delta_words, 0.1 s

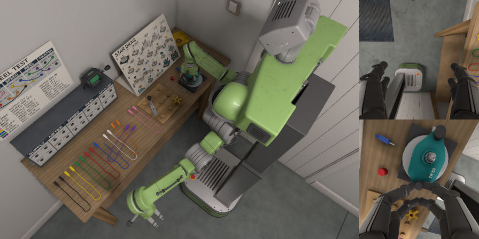R 104 1227 913, 0 100 0, 96 0 -28, 12, tips 18 -14 146, 18 14 146, -18 5 143, -18 -5 143. L -95 1157 165, 0 100 1, -79 -1 62, 126, tips 18 74 147, 18 -74 147, -18 -74 147, -18 74 147. Base. Camera 1309, 4 88 47, 100 -4 0

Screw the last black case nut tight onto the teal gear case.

R left 7 away 6 cw 31 close 11t500516493i500476488m500485492r500516492 L right 0
